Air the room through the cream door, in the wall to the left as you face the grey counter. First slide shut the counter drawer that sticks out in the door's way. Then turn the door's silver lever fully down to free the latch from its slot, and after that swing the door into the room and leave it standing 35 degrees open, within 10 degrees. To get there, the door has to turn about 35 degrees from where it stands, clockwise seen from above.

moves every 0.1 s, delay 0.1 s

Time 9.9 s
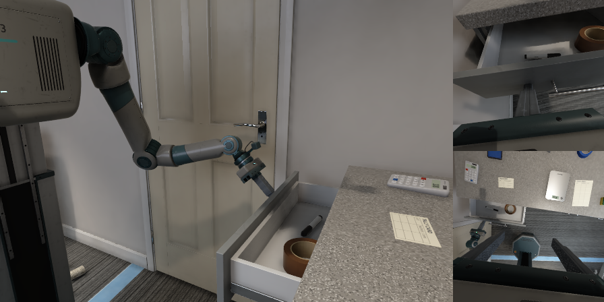C515 R510452370500600499452499412128e434422364 L547609484561571466451500413000e421573525

L561497465e560492462
L560498465e559488460
L560498465e559483461
L560498466e558479461
R497500499 L556498468e555476463
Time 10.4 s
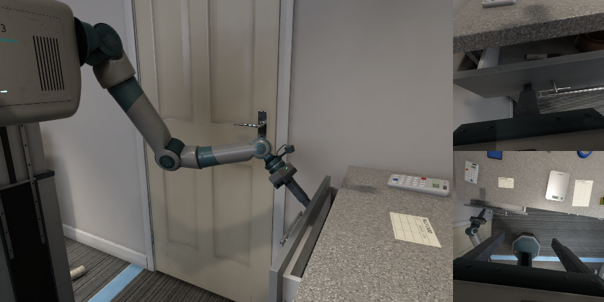C515 R510452371500600499452499412128e434422364 L573608469562571466451500413000e446569510

L551497471e550475465
L541497476
L533497481
L523497486
L516498490
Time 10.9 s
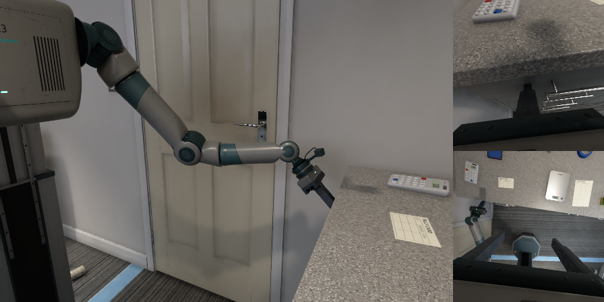C515 R511452370500600499452499412128e434422364 L593608458562571466451500413000e466559497

L508498494
hold
hold
L502498498
hold
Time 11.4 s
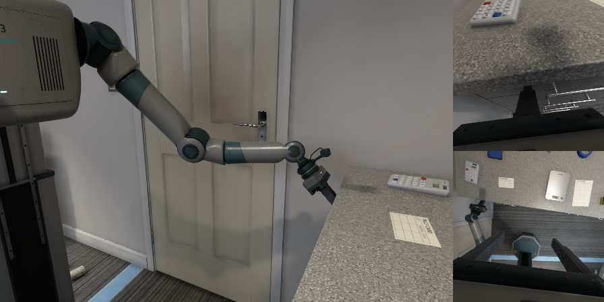C515 R510452371500600499452499412128e434422365 L596608457561571466451500413000e470556494

hold
L492495505503498498514
L480491513508496497515
L462487525514493496500
L449482534518491496508
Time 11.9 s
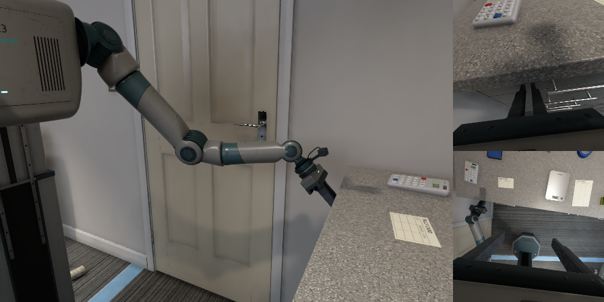C515 R511452370500600500452499412128e434422365 L593607459563572471454506412015e467558495

L444477540520490495500e450530514
L445475543521489495505
L449474544522489495500
L453474545522489495504
L455472546522489495500
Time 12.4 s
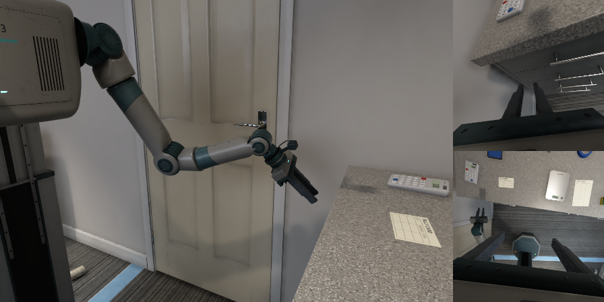C515 R510452371500600499452499412128e434422364 L571598475570571502468534412032e447570501

L456471547522489495504
L456470547522488495500
L456469546523488495505
L456469546523488495500
L456469545523489495504
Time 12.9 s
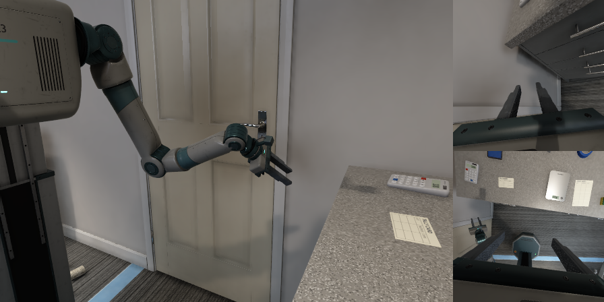C515 R511452371500600499452499412128e434422365 L553586495573560534484562423041e434575508

L456469546523489495500
L456468546522488495504
L456467545522488495500
L455467545522488495504e479498522
L455467544523488495500e479496525
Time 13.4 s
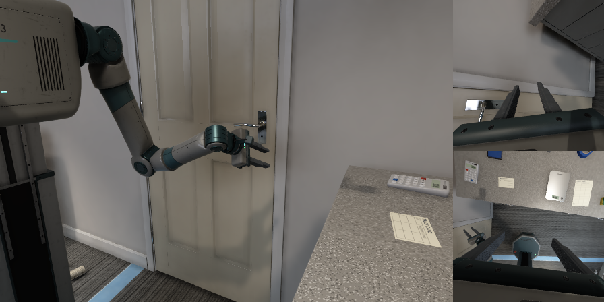C515 R511452370500600499452499412128e434422365 L536574513569540560500583445053e423576515

L455467544523488495504
L456467544523488495500
L458467546522489496500
L461467548522489496500
L465468552521489495500e481485535
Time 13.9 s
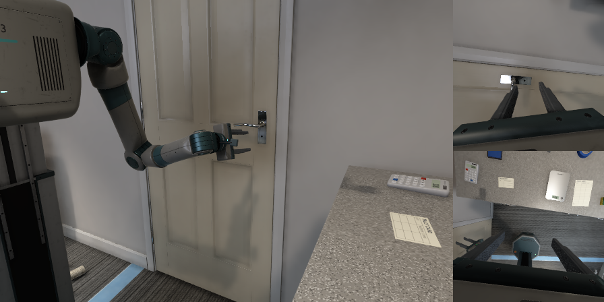C515 R511452370500600499452499412128e434422365 L518561532560513579512596474057e413574526

L472472554520490495500e485483537
L481476556518491496497e490481537
L494482556514493497500e497482532
L506487554510494498495e504482528
L515492551507496498500e510483524
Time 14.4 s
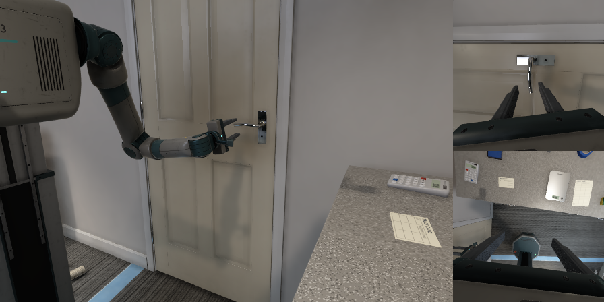C515 R511452371500600500452499412128e434422365 L510551555549489586519598502049e406567542

L519496548505497499497e512484520
L518497542503498499500e512487516
L515497534502499499500
L509498520
hold
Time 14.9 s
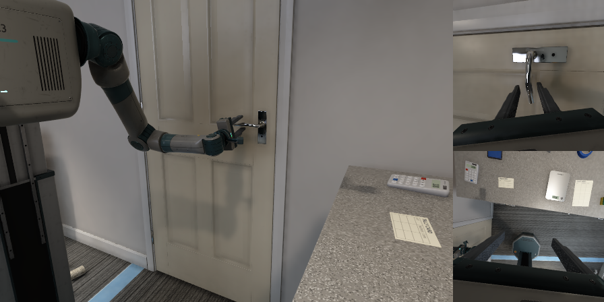C515 R511452370500600499452499412128e434422364 L518549573545482587521597509046e409560550

L500499502
L498499500500500500460
L498499500500500500460
L498499499500500500460
hold
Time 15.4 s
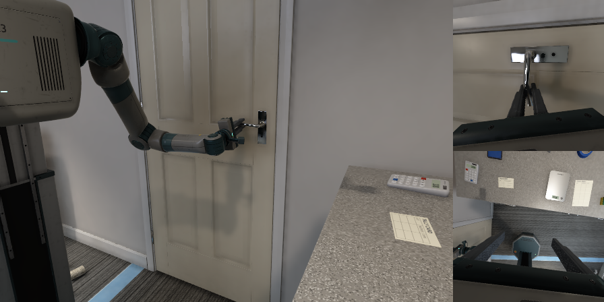C515 R511452370500600499452499412128e434422364 L518550575546482587522597509016e410560551

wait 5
L498497499
hold
hold
L498500499498500495500
L498505499494500489500
L498510499491500483500
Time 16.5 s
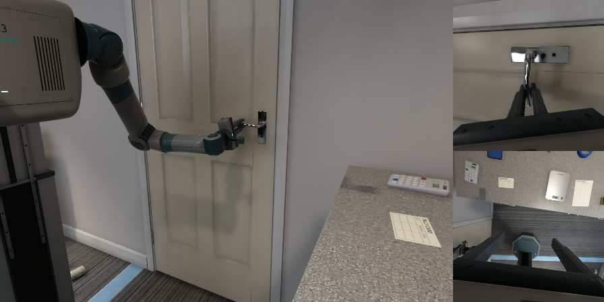C515 R511452371500600499452499412128e434422364 L518550575546482587522597508015e409560551

L499514498488500479500
L500516498487500477500e507514478
L502516497487500477500
L503516496487500477500
L504516496487500477500
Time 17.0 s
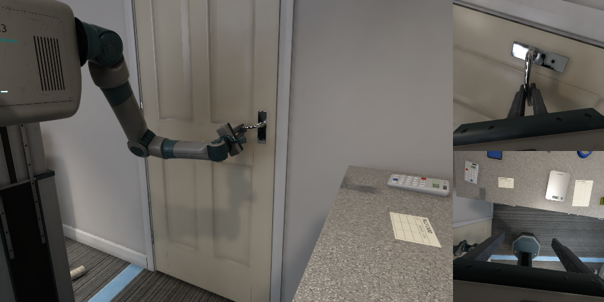C515 R511452370500600499452499412128e434422364 L519557574541483590550586493015e410565543

L505515495487500477500
L506514495487500477500
L506512494488500480500
L506509495489500483500
L504505496493500488500
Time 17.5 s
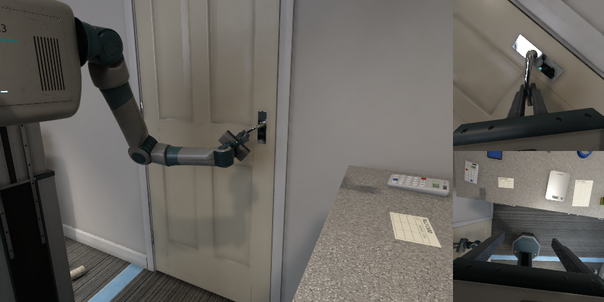C515 R511452370500600499452499412128e434422364 L521563573537486592572567481015e414570534

hold
hold
hold
L501502497
hold
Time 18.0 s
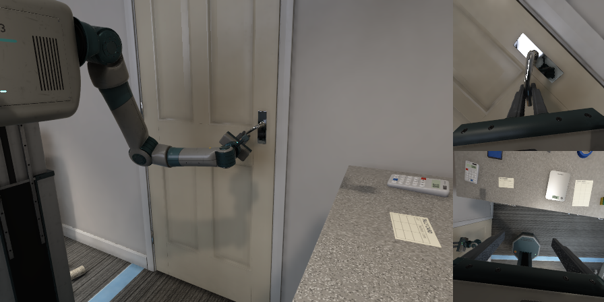C515 R510452371500600499452499412128e434422364 L522564573535487593577561479016e416571531

L498501493497501497500
L494501485497503497500e493502498
R498500500 L486500474498505498500e482503499
L477499463500508500500
L467496454503510504500
L459491450506511510500
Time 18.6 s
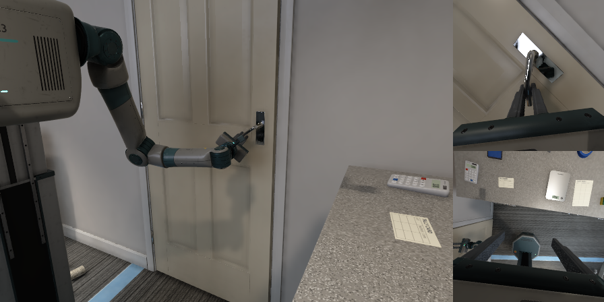C515 R511452371500600499452499412128e434422364 L518564567539488591575561476016e411571532

L453487449510512513500e447494512
R496499499 L450484451513512516500e447489517
L449483453514512515500e448485519
L448483455514513515500e448483518
L447482456515513514500e449480518
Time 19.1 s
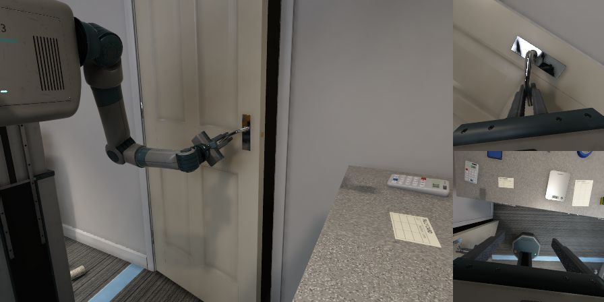C515 R510452370500600499452499412128e434422364 L499560546556486582558577474015e389569536

L446482457515513514500e449477518
L446482458516513514500e450474518
L445482460516513513500e451471517
L445482462516513512500e452467517
L444483463516513511500e453464516
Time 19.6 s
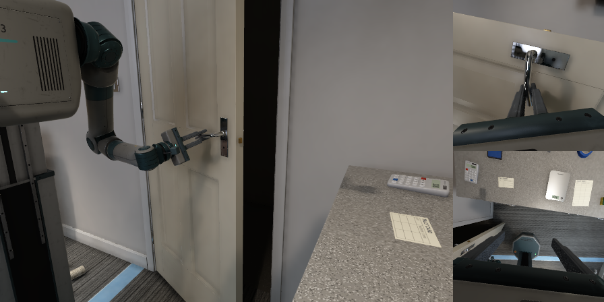C515 R510452370500600500452499412128e434422365 L477553529573483566535592485015e367560543

L446486466513512509500e456464514
L449491470508511505500e462467511
L456495476503509502500
L464496481501508501500
L472496486501506501500
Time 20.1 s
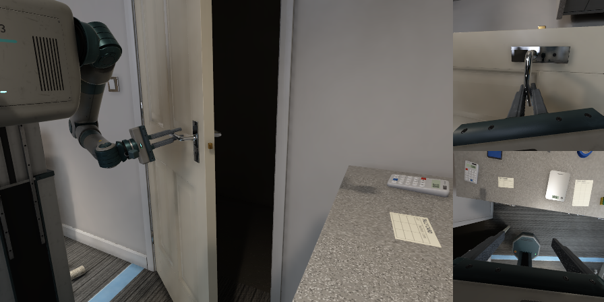C515 R510452370500600500452499412128e434422365 L455549515584482550524597495015e348546548

L480497491
L487496494501502500500
L494496497501501500500
hold
hold
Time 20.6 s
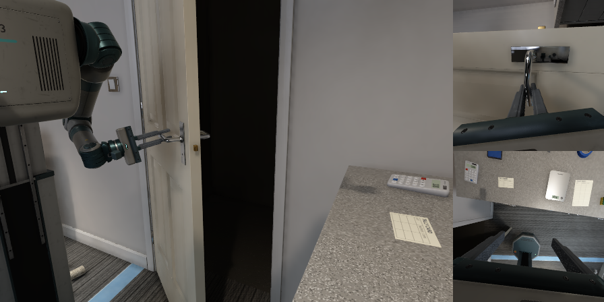C515 R510452370500600499452499412128e434422365 L447549511587482545523597494015e343540549

L499496500501500500539
hold
hold
hold
L497500499500500500512
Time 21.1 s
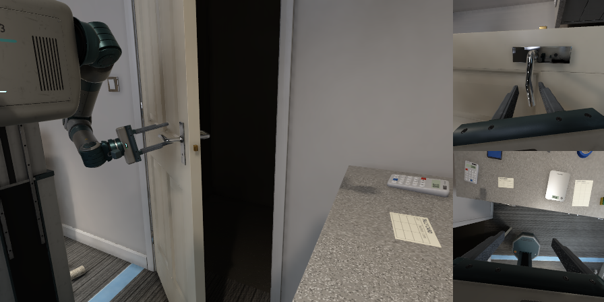C515 R510452370500600500452499412128e434422365 L447548511587482545523597494054e343540549

L489500493
L479500484500500500516
L470500471500502500500
L467499459500505500507e481500479
L472499447500509500500e486504479
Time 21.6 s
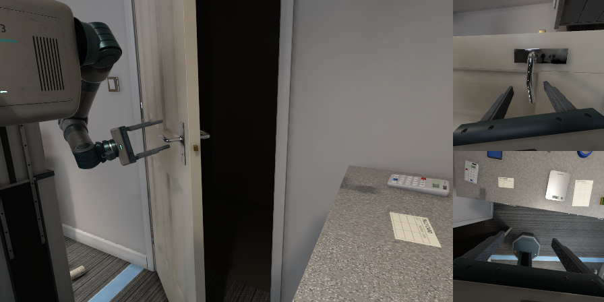C515 R510452371500600499452499412128e434422365 L442549507587482545523597494082e339540546

L480499443501511500500e494509482
L490499456501509499500e509515494
L496499476501506499500e524517507
L499499492e535518517
L500499499500501500500e539517519
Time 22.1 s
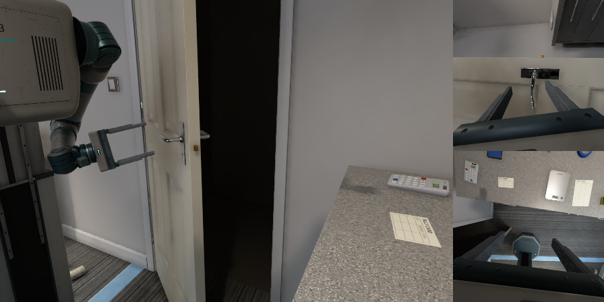C515 R510452370500600500452500412128e434422365 L434549488592482535522597492089e338544540

L499499498500501500507e539517515
L496499480500504500500e528518503
L493499461500509500500e514518489
L493499461e511517487
L495499475500505499500e517515494
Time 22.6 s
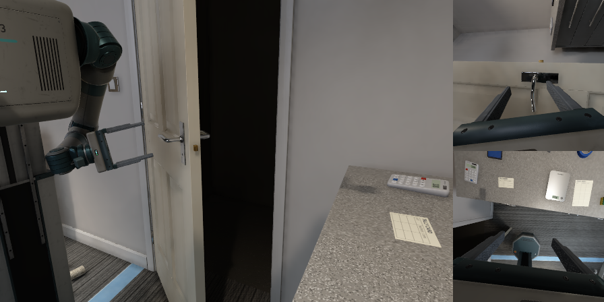C515 R511452371500600499452499412128e434422365 L434549483594482530521597491096e351551544

Le526513502
L498500493500502500503e525512503
L497499484500504500500e516512496
L495499478500505500500
L496499482
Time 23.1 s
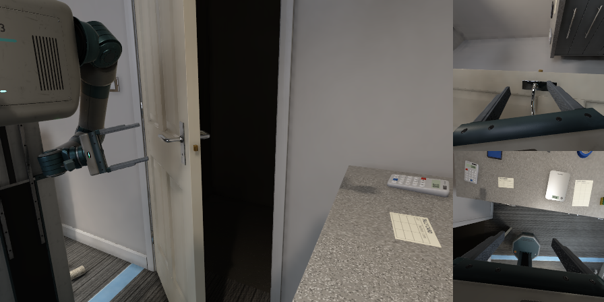C515 R511452371500600499452499412128e434422365 L432549475595482525521597489099e358556542

L497499490
hold
L499499499500501500500
hold
hold
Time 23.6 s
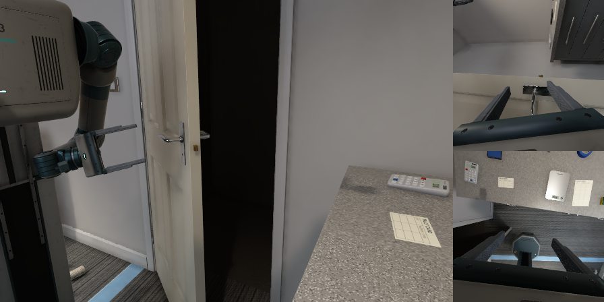C515 R510452370500600500452499412128e434422365 L432549470596482522521597489099e358558540

hold
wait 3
L499501501
hold
hold
hold
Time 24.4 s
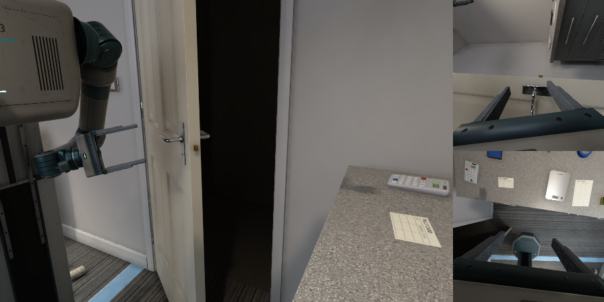C515 R510452370500600499452499412128e434422365 L432549470596482521521597489099e359557541

hold
hold
hold
hold
hold
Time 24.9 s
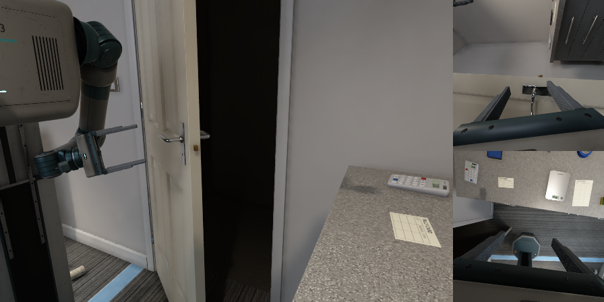C515 R510452370500600499452499412128e434422365 L432549471596482521521597489099e359557541

hold
hold
hold
hold
hold
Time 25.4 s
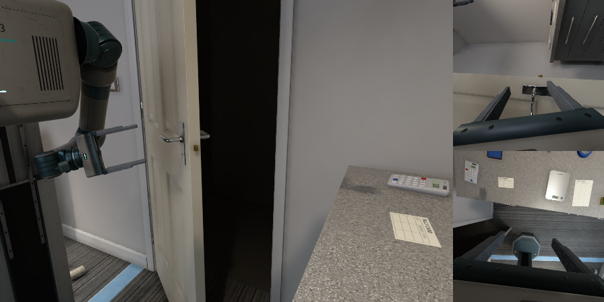C515 R510452370500600499452499412128e434422365 L432549471596482521521597489099e359557541

done
